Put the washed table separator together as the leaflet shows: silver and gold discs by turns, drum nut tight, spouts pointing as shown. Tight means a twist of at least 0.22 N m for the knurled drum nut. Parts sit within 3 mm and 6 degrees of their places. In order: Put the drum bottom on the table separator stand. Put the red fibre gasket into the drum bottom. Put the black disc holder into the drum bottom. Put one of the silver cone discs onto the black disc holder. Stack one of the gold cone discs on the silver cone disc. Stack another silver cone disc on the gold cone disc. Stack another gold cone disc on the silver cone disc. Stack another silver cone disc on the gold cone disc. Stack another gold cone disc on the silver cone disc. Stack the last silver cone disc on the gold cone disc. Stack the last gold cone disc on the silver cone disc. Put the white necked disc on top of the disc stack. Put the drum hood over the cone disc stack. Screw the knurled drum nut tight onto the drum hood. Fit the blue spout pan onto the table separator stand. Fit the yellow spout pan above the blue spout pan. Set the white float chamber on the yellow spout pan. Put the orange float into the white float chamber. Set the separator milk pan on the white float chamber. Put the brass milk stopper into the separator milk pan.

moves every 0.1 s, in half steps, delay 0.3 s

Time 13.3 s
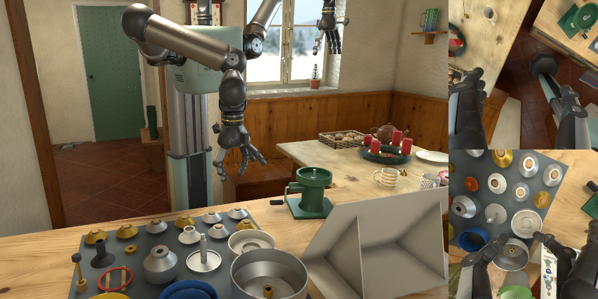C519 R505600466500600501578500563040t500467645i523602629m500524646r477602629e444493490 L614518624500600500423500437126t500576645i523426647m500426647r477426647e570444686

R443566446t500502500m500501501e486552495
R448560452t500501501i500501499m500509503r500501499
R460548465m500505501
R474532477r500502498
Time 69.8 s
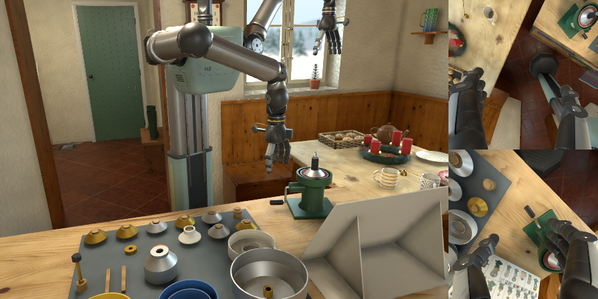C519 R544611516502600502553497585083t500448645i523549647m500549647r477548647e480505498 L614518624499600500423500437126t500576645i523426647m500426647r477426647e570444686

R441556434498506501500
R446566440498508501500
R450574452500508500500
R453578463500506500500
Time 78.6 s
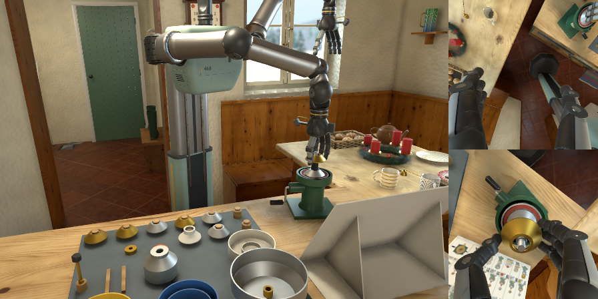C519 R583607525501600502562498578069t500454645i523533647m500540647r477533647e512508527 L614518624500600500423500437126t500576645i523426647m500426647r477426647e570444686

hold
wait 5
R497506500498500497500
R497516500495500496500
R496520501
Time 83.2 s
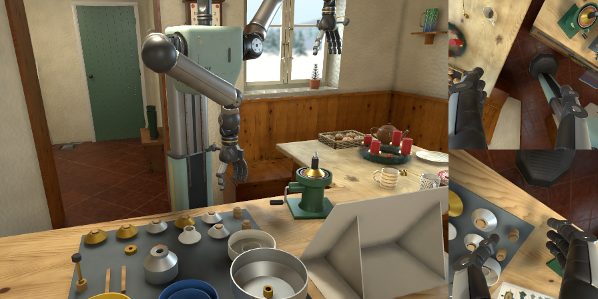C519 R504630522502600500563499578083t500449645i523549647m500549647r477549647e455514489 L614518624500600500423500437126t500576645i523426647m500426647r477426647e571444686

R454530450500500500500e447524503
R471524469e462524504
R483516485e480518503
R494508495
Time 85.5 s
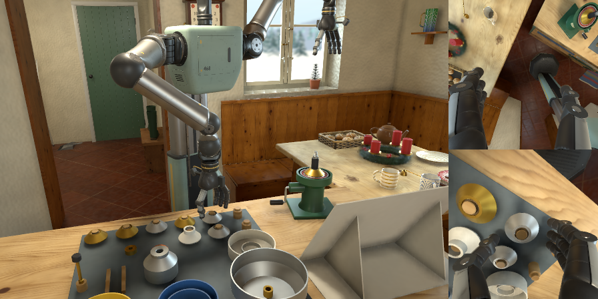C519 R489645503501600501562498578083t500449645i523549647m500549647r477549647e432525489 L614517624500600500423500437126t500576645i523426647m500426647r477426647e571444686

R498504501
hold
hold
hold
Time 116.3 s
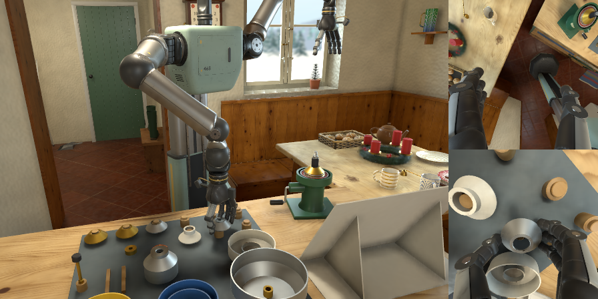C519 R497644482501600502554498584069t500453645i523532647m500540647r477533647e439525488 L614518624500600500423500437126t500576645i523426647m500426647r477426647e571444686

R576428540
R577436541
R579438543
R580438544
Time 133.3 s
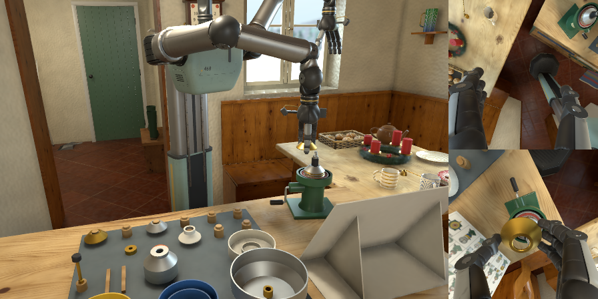C519 R574595523501600503524497597069t500453645i523533647m500540647r477532647e502499516 L614518624500600500423500437126t500576645i523426647m500426647r477426647e571444686

R497542500
R494528499
R494516499
hold
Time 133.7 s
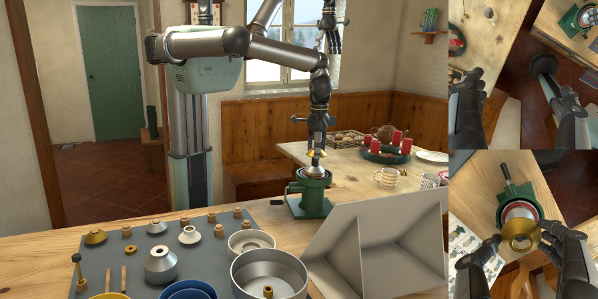C519 R584604526502600503524497597069t500453645i523533647m500540647r477532647e511506525 L614518624500600500423500437126t500576645i523426647m500426647r477426647e571444686

hold
hold
hold
hold
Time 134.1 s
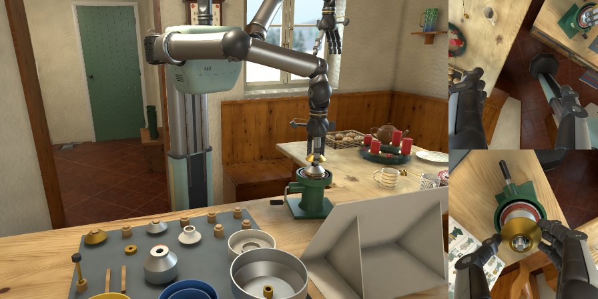C519 R583607526502600503524497597069t500453645i523533647m500540647r477532647e511509526 L614518624500600500423500437126t500576645i523426647m500426647r477426647e571444686

hold
R494498499
R492498499
hold
hold
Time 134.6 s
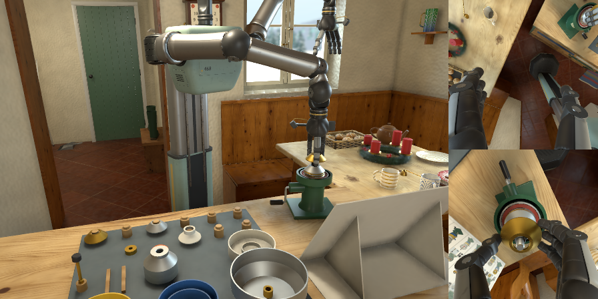C519 R583607526502600503524497597069t500453645i523533647m500540647r477532647e511509525 L614518624500600500423500437126t500576645i523426647m500426647r477426647e571444686

hold
hold
hold
hold
hold
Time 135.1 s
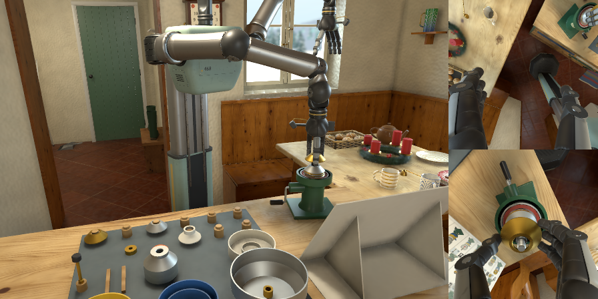C519 R583607525502600503524497597069t500453645i523533647m500540647r477532647e510509525 L614518624500600500423500437126t500576645i523426647m500426647r477426647e571444686

hold
R496510501
R497522500498500501500
R497526500
R496522501499500498500
R496522501
R494524499
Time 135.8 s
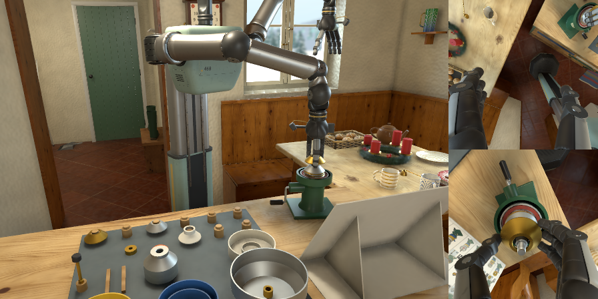C519 R583610525502600502524498597069t500453645i523533647m500540647r477532647e511511526 L614518624500600500423500437126t500576645i523426647m500426647r477426647e571444686

R496518501
R497510500
hold
hold
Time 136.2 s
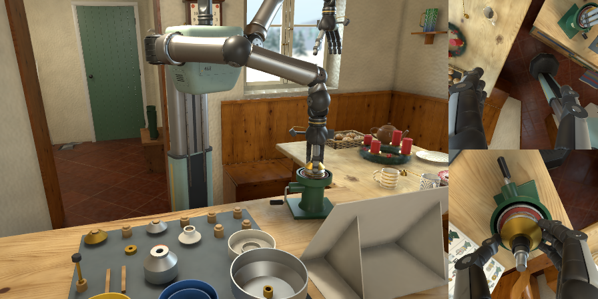C519 R583615525502600502524498597069t500453645i523533647m500540647r477532647e511514526 L614518624500600500423500437126t500576645i523426647m500426647r477426647e571444686

hold
hold
R496498501t500502500i500498500r500499500
Rt500499500i500499500m500499500r500499500
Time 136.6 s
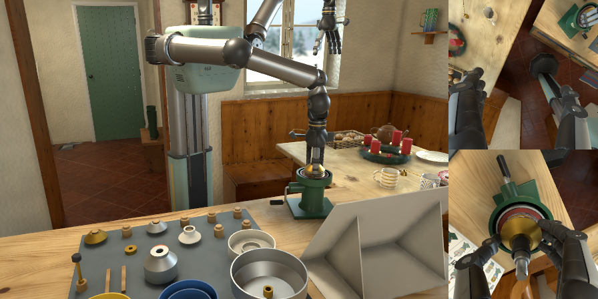C519 R583617525502600502524498597069t500453645i523533647m500540647r477532647e512515527 L614518624500600500423500437126t500576645i523426647m500426647r477426647e571444686

R496496501i500501500m500501500r500501500
R496494501t500499500i500501500
R496476501t500499500i500502500m500502500r500502500
R493456501i500502500m500502500r500502500
R480430498t500495500i500505500m500506500r500505500e484446479
R461420492t500493500i500511500m500508500r500511500
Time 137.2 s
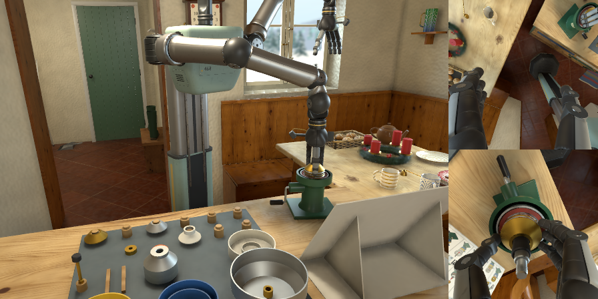C519 R583616525502600502524498597071t500452645i523534647m500540647r477533647e512515527 L614518624500600500423500437126t500576645i523426647m500426647r477426647e571444686

R434438483t500494500i500513500r500513500
R409472477t500498500r500511500
R395500472
R392516472501500502500t500502500
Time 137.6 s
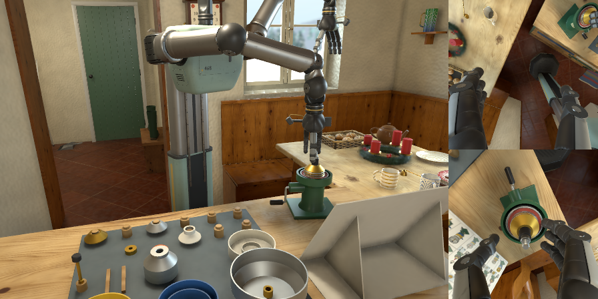C519 R578602524503600501524498597082t500447645i523541647m500546647r477541647e507504520 L614518624499600500423500437126t500576645i523426647m500426647r477426647e571444686

R395524475t500503500
R395526475e423502453
R395526475e419504457
R395526475e417510461
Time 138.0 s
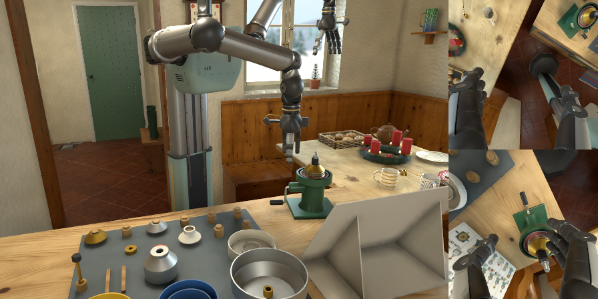C519 R556602518502600502524498597084t500447645i523548647m500549647r477549647e489501504 L614517624500600500423500437126t500576645i523426647m500426647r477426647e571444686

R396528474
R396530474
R394532474500500503500
R396530474
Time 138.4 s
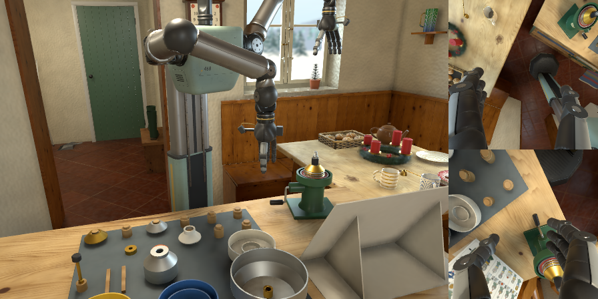C519 R533608513502600502524498597083t500448645i523548647m500549647r477549647e470503494 L614518624500600500423500436126t500576645i523426647m500426647r477426647e571444686

R396530474e409510487
R395530475e408506493
R398530476
R398530476e402528505
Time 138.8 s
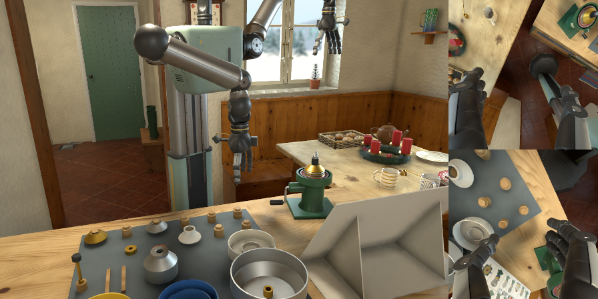C519 R511615507501600502525498597083t500448645i523548647m500549647r477549647e451506488 L614518624500600500423500437126t500576645i523426647m500426647r477426647e571444686

R395534475e395536511
R398532476
R399530474e406524525 Le504496495
R399532477501500502500e410528531
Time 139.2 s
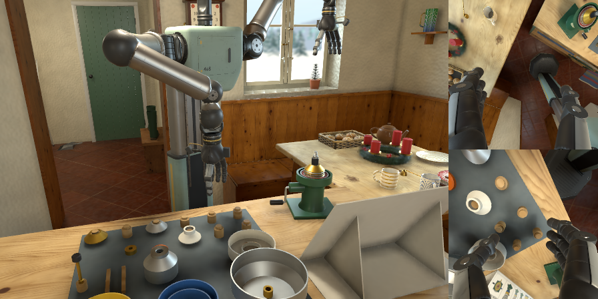C519 R489622501501600502525498597083t500448645i523548647m500549647r477549647e429509488 L614518624500600500423500437126t500576645i523426647m500426647r477426647e571445686

R398534476
R400536476
R404536478
R413536482
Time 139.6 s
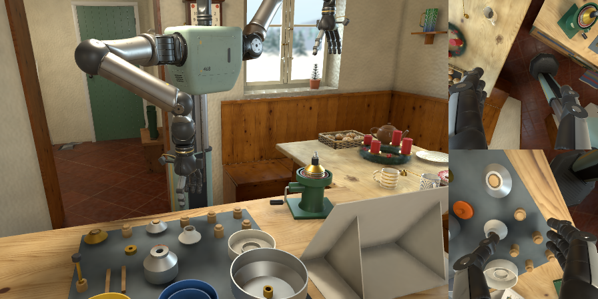C519 R467629496501600503525497597083t500448645i523548647m500549647r477549647e407515493 L614518624500600500423500437126t500576645i523426647m500426647r477426647e571444685

R432530484498500501500
R454524490
R476514496
R490506500
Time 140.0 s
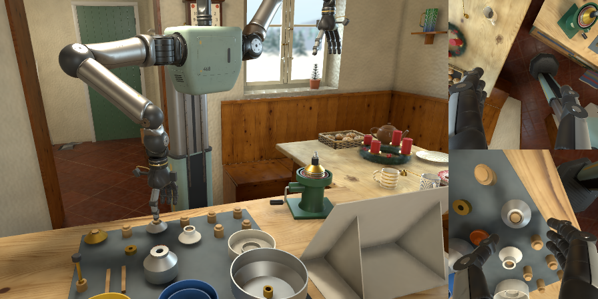C519 R447638491501600502525497597083t500448645i523548647m500549647r477549647e391518502 L614517624500600500423500437126t500576645i523426647m500426647r477426647e571444685

R497502502
hold
hold
R501498502
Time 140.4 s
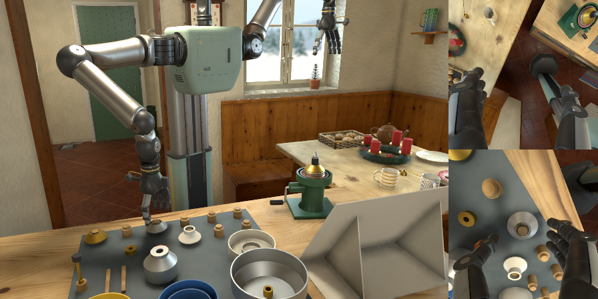C519 R442641489500600502525498597083t500448645i523548647m500549647r477549647e388519504 L614517624500600500423500437126t500576645i523426647m500426647r477426647e571444685

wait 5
R502498503
R504498505
hold
hold
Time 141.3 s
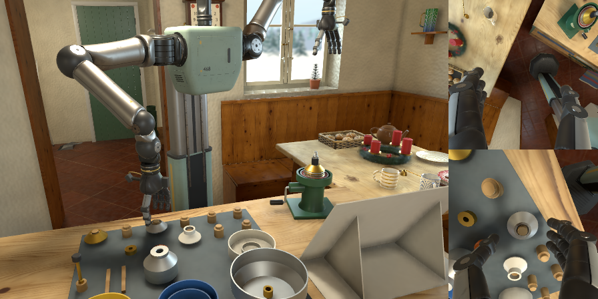C519 R442641489500600502525498597083t500448645i523548647m500549647r477549647e389519504 L614517624500600500423500437126t500576645i523426647m500426647r477426647e571444685

R498520501
R498540501
R500546503
R500542503499498498500e517520492
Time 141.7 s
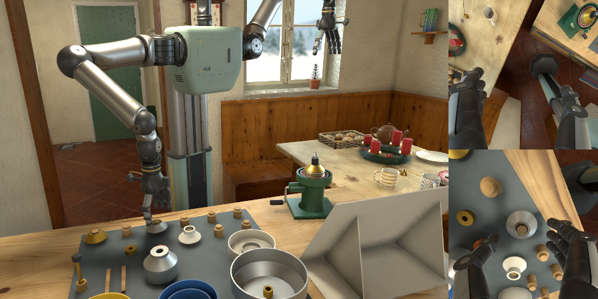C519 R443641490500600502525498597083t500448645i523548647m500549647r477549647e389519504 L614517624500600500423500437126t500576645i523426647m500426647r477426647e571444685

R500528503e507522499
R498514501e501514502
hold
hold
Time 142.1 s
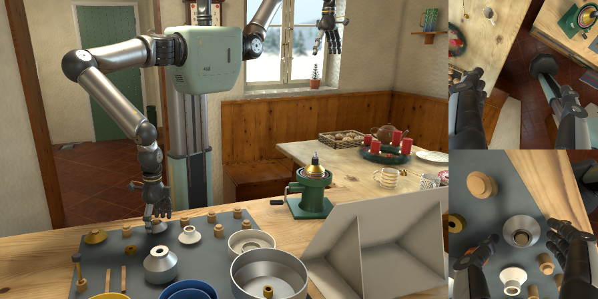C519 R443650490500600502524498597083t500448645i523548647m500549647r477549647e393523501 L614517624500600500423500436126t500576645i523426647m500426647r477426647e571444685

hold
hold
hold
Rt500504500i500498500m500497500r500498500
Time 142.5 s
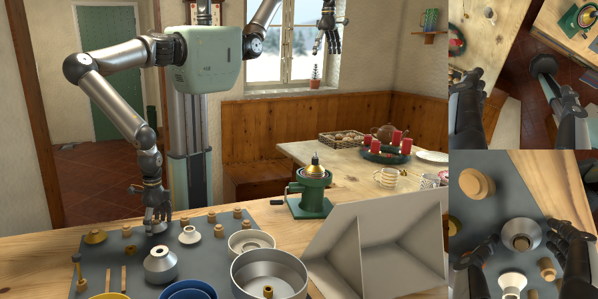C519 R443652490501600502524498597083t500448645i523548647m500549647r477549647e393524501 L614517624500600500423500437126t500576645i523426647m500426647r477426647e571444685

Rt500505500i500496500m500496500r500496500
Rt500505500
Ri500496500m500496500r500496500
Rt500503500i500496500m500496500r500496500
Ri500496500m500495500r500496500
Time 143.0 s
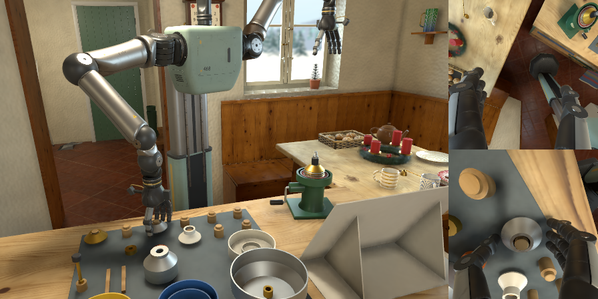C519 R443652490501600502524498597078t500451645i523547647m500547647r477547647e393524501 L614517624500600500423500437126t500576645i523426647m500426647r477426647e571444685

Rt500503500i500496500m500495500r500496500
Rt500503500i500495500m500495500r500495500
Rt500499500i500495500m500501500
Ri500495500r500495500
Ri500495500r500495500
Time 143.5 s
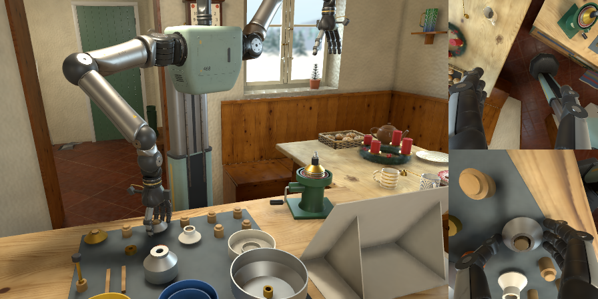C519 R443652490501600502524498597070t500454645i523541647m500542647r477542647e393524501 L614517624500600500423500437126t500576645i523426647m500426647r477426647e571444685

Ri500495500r500495500
Ri500494500r500494500
Ri500499500r500494500
Ri500499500r500499500
